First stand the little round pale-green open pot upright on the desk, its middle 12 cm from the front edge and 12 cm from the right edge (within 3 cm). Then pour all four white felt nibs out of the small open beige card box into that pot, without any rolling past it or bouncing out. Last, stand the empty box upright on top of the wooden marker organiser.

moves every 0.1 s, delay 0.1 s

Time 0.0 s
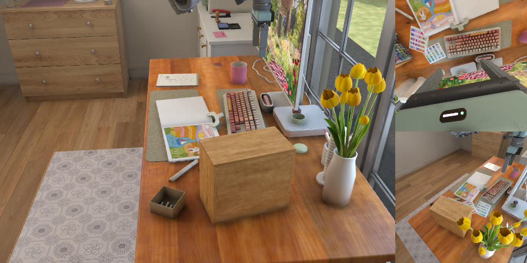C531 R554629610500600500492500600110e501562601

hold
B497502496
B488506484
B477511468
B466516454
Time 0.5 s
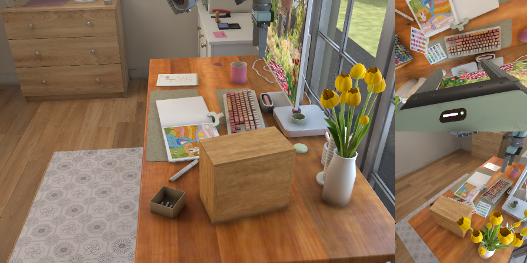C531 R553629608500600500495500600110e500562602

B458521443
B453524436
B450526432
B450526431
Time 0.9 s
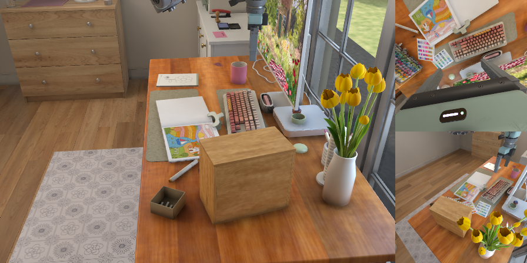C531 R546629599500600500513500599110e493562602

B454525435
B459521443
B467517454
B477512468
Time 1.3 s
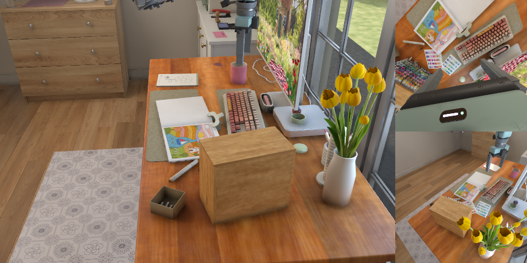C531 R537629592500600500532500595110e486562605

B488506483
hold
hold
hold
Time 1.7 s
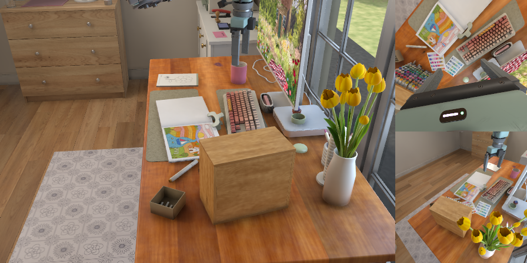C531 R535629590500600500536500593110e484562606

hold
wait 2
R501501500
R503504500501502499500
R506509501503505498500e501507494
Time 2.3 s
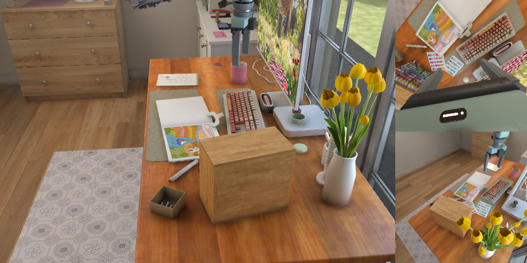C531 R536629590500600500536500593110e484562606

R508514502505507498500e502512490
R511518502506509498500e503516487
R513521502508512497500e502517485
R515522503510515496500e500518483
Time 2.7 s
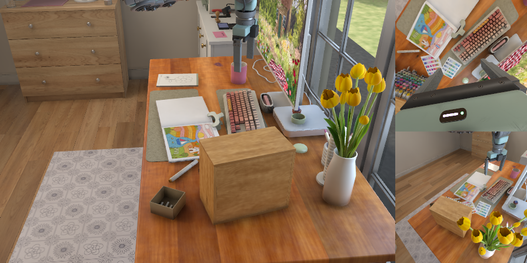C531 R539636591503600507547492588110e485566602

R515523504512517496500e498520481
R514524506514519496500e496523479
R514524507517522496500e493525478
R514521508519525497500e490526477
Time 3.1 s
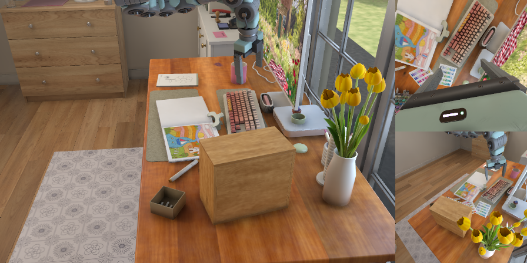C531 R546647594513596526570472566110e485578592

R511517508521526498500e487526478
R511512509522527499500e483524480
R510508507524529500500e480523482
R510502506526530500500e478521485
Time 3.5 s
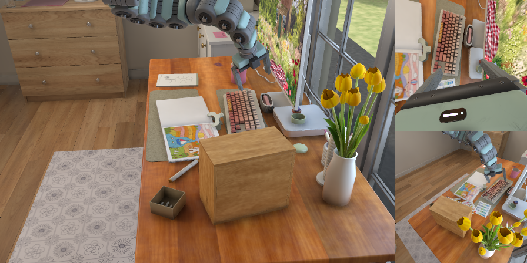C531 R550653597526586544587459528110e481586585

R509497503527530501500e476519489
R509492500527530502500e476517492
R508489496527529502500e476516494
R508486493526527502500e477512497
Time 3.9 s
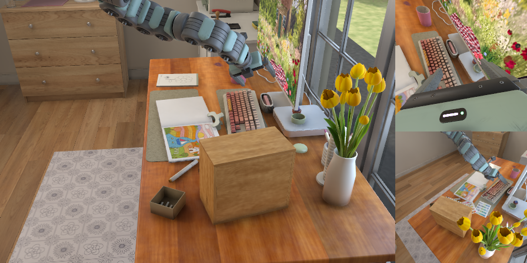C531 R554651597547566558588462472110e472594579

R506485491525524502500e479510500
R506484488522522501500e482508502
R504486488520519501500e484506503
R503488489517516501500e487504503
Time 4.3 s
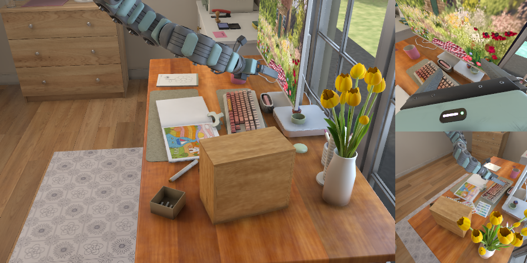C531 R557645593566547558572482433110e463598579

R503490490513512501500e490503503
R501494492509509501500e493503502
R501496495505505500500
hold
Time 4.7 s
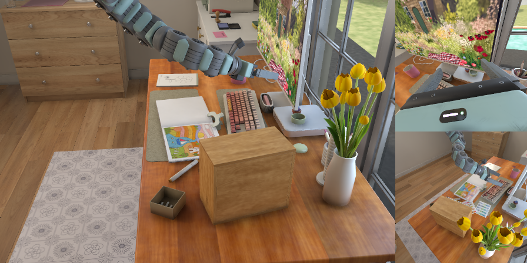C531 R558641589575538554560497420110e459600580

hold
R500500500500500500500
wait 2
R500504499e500504499
R500510499e500511499
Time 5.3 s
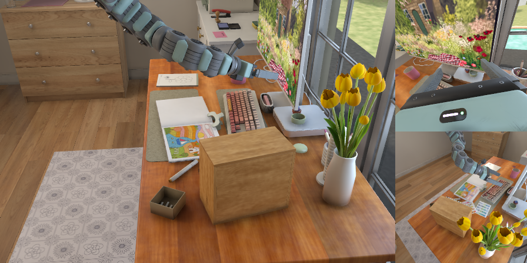C531 R558641589575538554560497420110e458600580

R500516500e500517500
R500522501e500522500
R500527500e500525499
R500527499e500525499
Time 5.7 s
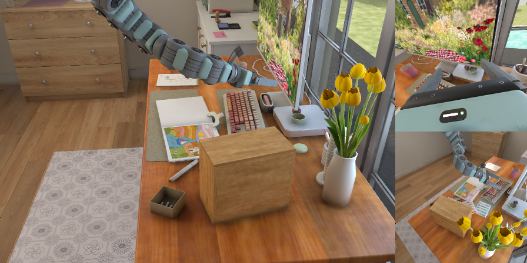C531 R558650589575538554560497420110e458607580

R500523500e500523500
R500522501e500522501
R500523501e500522500
R500522500e500521500
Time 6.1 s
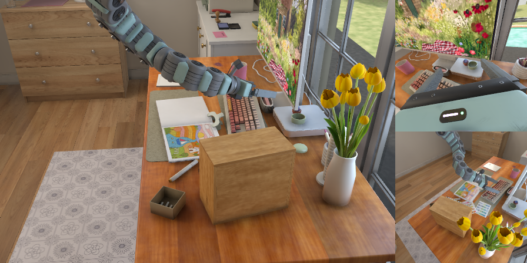C531 R558660589575538554560497420110e458617580

R500519500e500520500
R500520500e500521501
R500522500e500522501
R500521500e500522501
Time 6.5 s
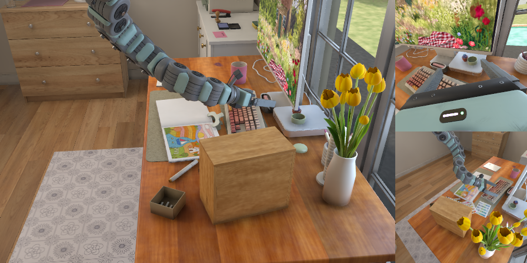C531 R558669589575538554560497420110e458626580

R500516500e499519501
R500509500e499512501
hold
hold
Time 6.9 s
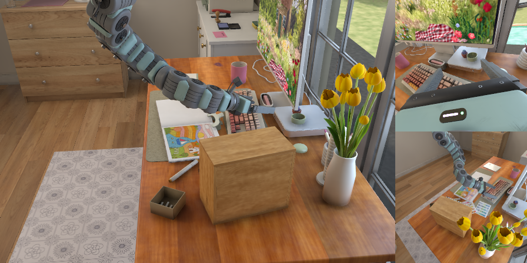C531 R558675589575538554560497420110e458634580

R500501500
hold
hold
R508506500501499500494
R517513500501498499481
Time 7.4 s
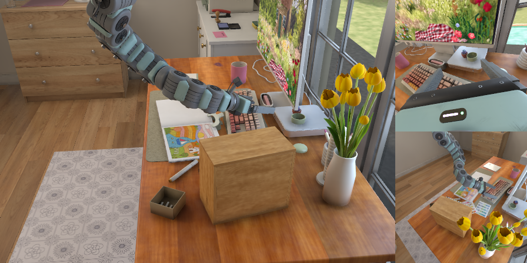C531 R558675589575538554560497420110e458634580

R527521500502496499500
R532528502502495500470
R538528500502495500500
R538527501502496500472
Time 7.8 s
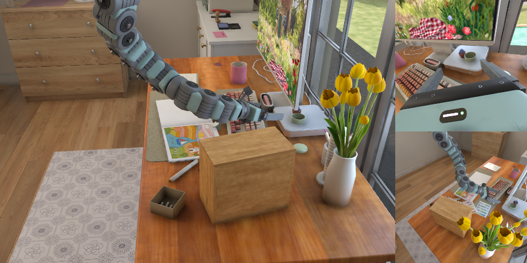C531 R568683590573535559563498423104e469641572

R535521503
R530515504500499501488
R522509505
R515505504
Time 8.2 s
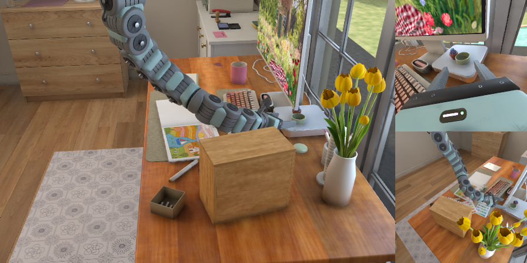C531 R584692591571533563566500425074e484645561

R507502503
hold
hold
hold
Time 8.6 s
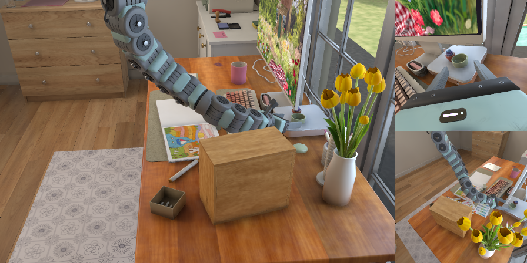C531 R588694592570534563566500425074e488644559

R505502505500500500497
R511504510
R517504513
R517504515
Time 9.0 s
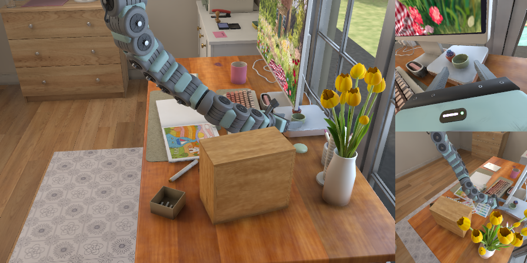C531 R590695594570534563566500425074e490644558

R515502513
R511502511
R509501508
R508501506
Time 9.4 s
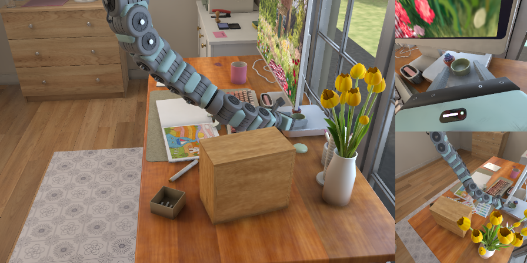C531 R596696600570534563567500425071e497642556

hold
R500501502500500500497
hold
hold
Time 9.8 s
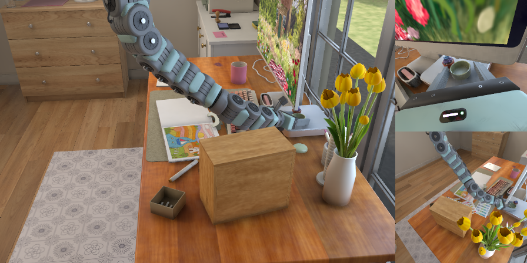C531 R598696601571534562566500425071e499642555

hold
R499500500500500501497
R499500500500500501497
hold
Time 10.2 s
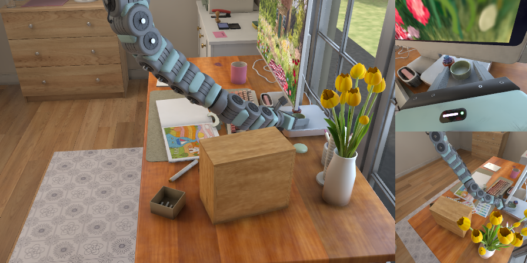C531 R598696601570534562566500425068e499642556

R500500500500500500497
hold
R500500500500500500497
hold
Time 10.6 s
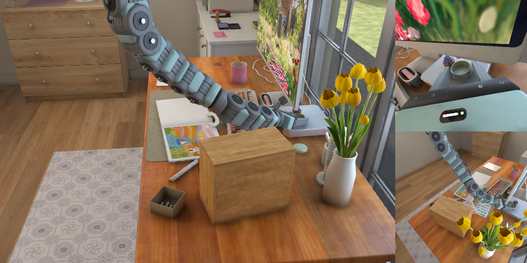C531 R598696601570534562566500425062e499642556

R500501500500500500497
hold
R500500500500500500497
hold
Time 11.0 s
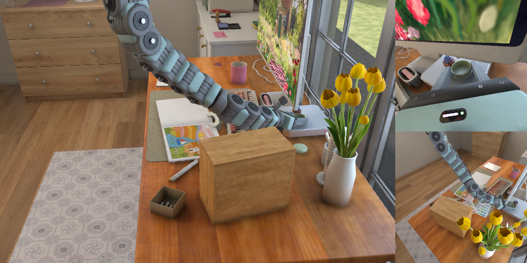C531 R598696601570534562566500425057e499642556

R500500500500500500497
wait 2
R496494498
R489488494
R475489488
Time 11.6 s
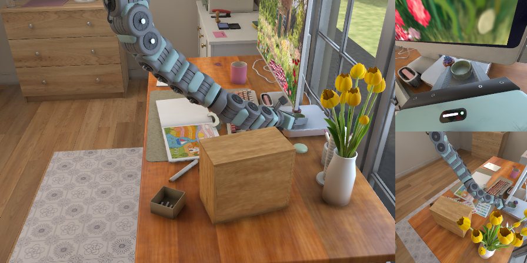C531 R597695601570534562566500425056e498642557

R464492484
R457492492500501499500
R458489504500502499500
R462486518500503499500e460493535
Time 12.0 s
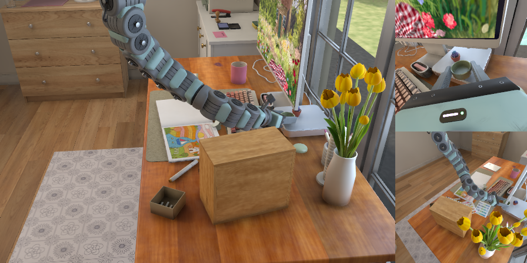C531 R583691596570535562566500425056e483643566

R467486525501503499500e463489536
R474486525501503499500e470487532
R479489521500503499500
R485492515
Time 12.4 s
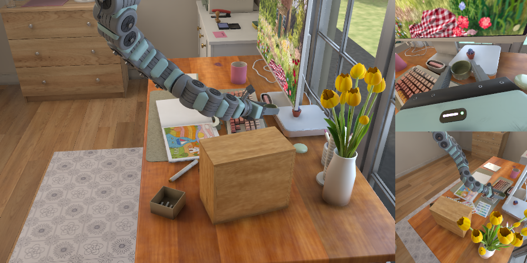C531 R568686605573534559563500422056e467638581

R490495511501501500500
R497497503
hold
hold
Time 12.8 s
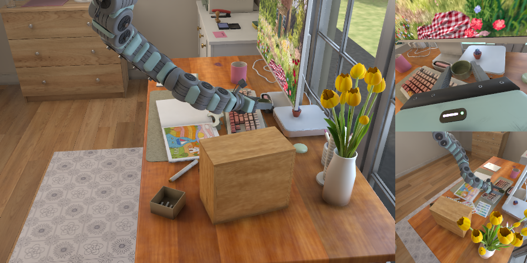C531 R564683610574534558561500421056e462635586

hold
hold
B499496500
B496489500
B492482500
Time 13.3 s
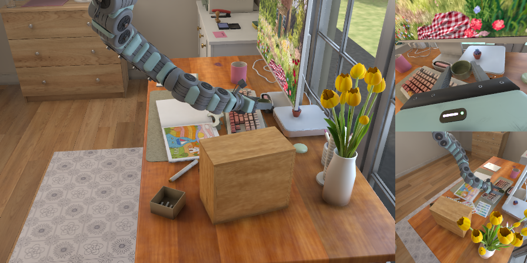C531 R563683609574534558561500421056e462635586

B489475500
B486468500
B483462500
B480457500
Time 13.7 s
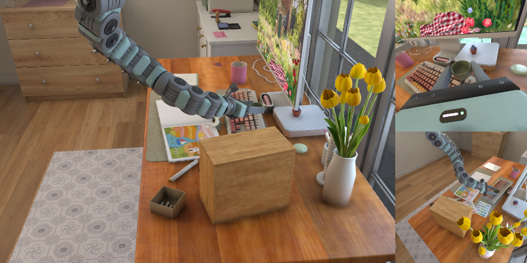C531 R554683599574534558561500421056e454635578

B478451500
B477447500
B475444500
B474441500
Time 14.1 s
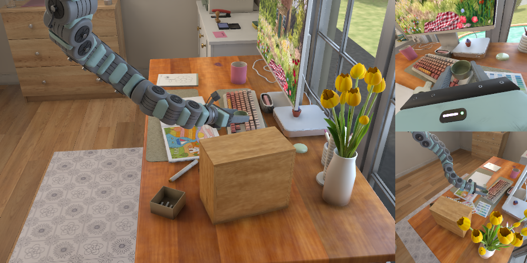C531 R536683582574534558561500421056e437635561

B473438499
B472437499
B472437500
B472438500
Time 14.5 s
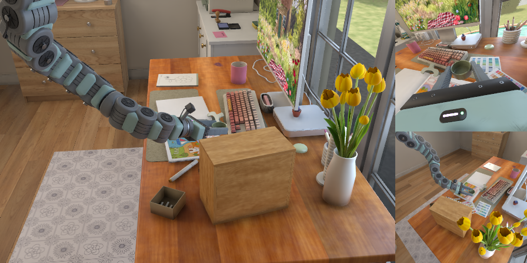C531 R515683560574534558561500421056e416635540

B473440500
B474442500
B476444500
B477448500
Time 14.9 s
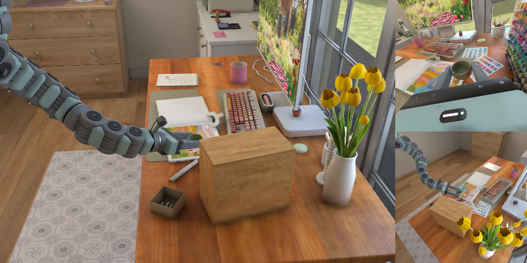C531 R494683539574534558561500421056e395635519

B479453500
B481459500
B484464499
B487470499
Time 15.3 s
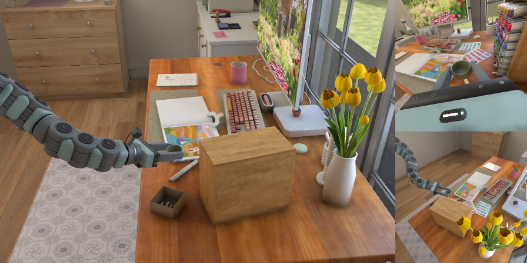C531 R478683524574534558561500421056e378635502

B490477500
R501499501 B493485500
B496492500
hold
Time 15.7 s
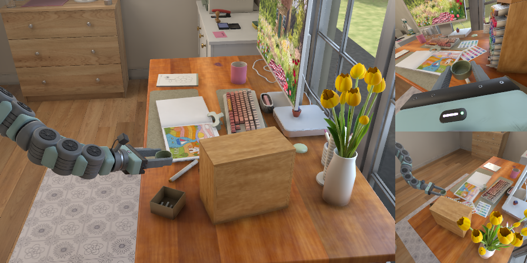C531 R471683516574534557561500421056e370635494

hold
hold
hold
hold
R503500490
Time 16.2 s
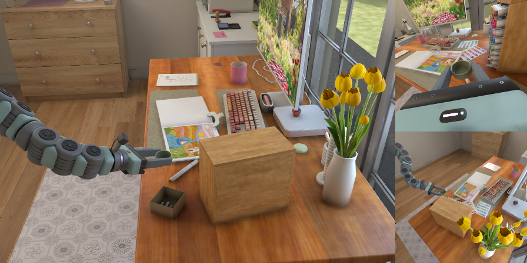C531 R471683516574534557561500421056e369635494

R506500478
R510499464
R512500455
R514501448
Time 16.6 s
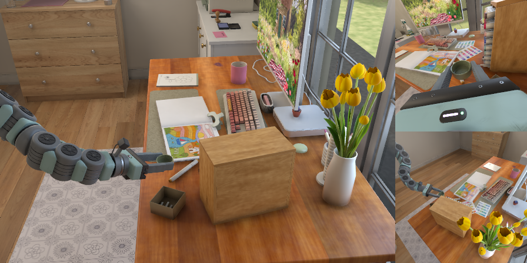C531 R473683508574534557561500421056e372637489

R514501448
R513502449
R514504448499499500500
R513505449
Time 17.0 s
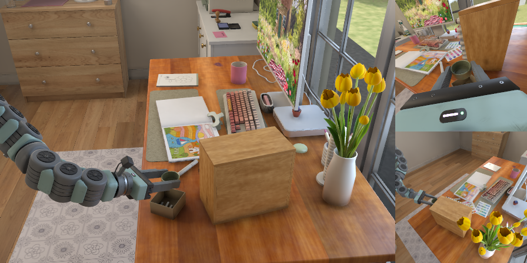C531 R479684486575534557561500421056e381642473

R513507448
R513510449
R512515454
R509525468
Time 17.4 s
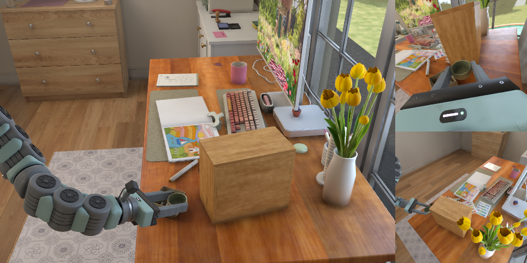C531 R485687464574534558562500421056e388645453

R504534483
R501533494
R499526499
R500518501
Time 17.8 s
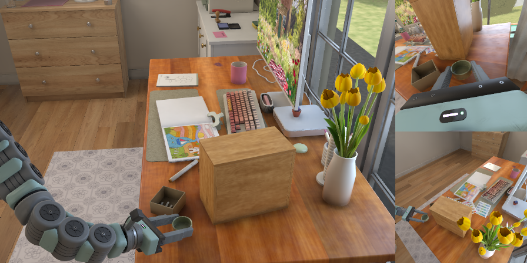C531 R488699454574533558562500421056e392647437

R500512502500500501519
R500506501
hold
hold
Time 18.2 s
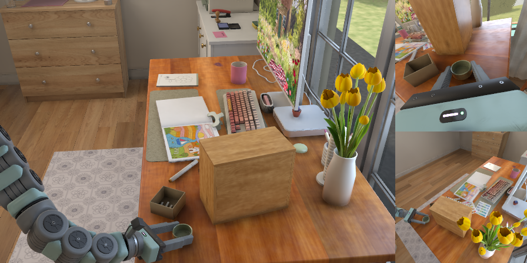C531 R488705454574534558562500421056e393648433

hold
hold
hold
hold
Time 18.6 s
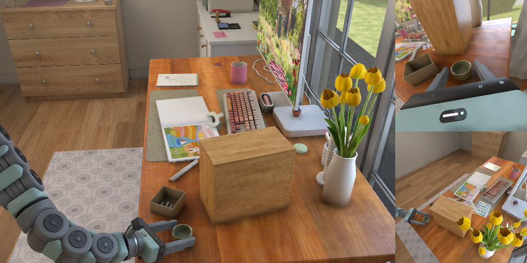C531 R488705455574534558562500421075e393648434

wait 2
R499491499
R497480498500500500503
R493470501500498499500
R489466505500495499510
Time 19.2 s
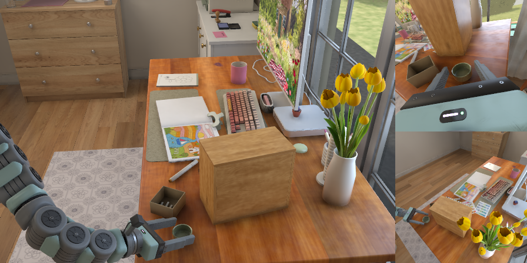C531 R487701454574535558561500421075e392648437

R486473514500489500500
R483484524501485500507
R482491528501482499500
R480496531501481500507
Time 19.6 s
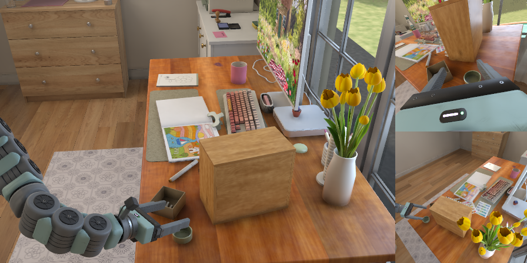C531 R482690460566535567571500430092e391645440

R481498529500482500500
R481498528500482500503
R485499522501486500500
R490498514501490500500
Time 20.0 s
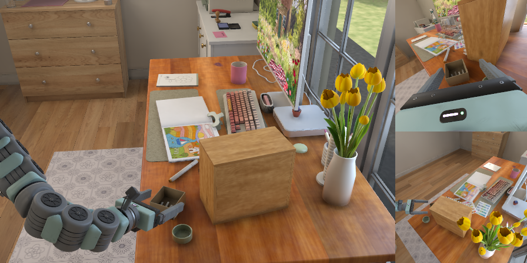C531 R473689472547535581587500450102e394644438

R494499507500494500500
hold
hold
R502506504
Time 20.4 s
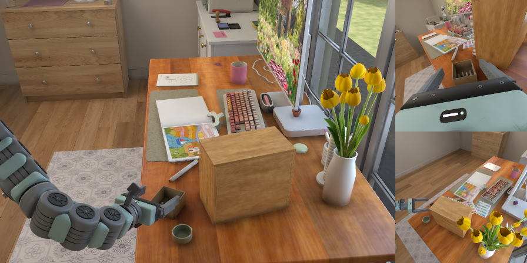C531 R470688476539534586591500459102e396643436

R504514509500499500497
R506521515
R508524516
R507524513499500500500
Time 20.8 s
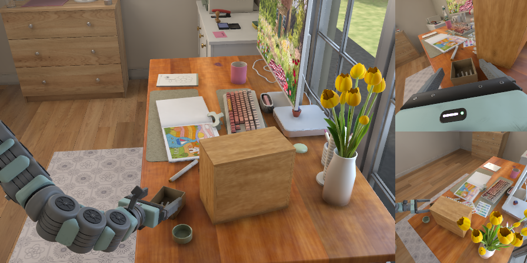C531 R472694479538533586592500460102e399644435

R504521507
R502516504499500500497
R502512501
R500506501499500500497
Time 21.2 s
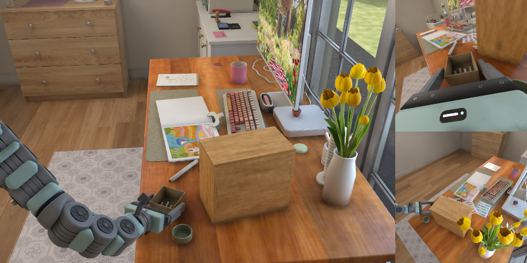C531 R474703484537534586592500460096e404643429

hold
R501500500500500500497
hold
R501500499499500500497
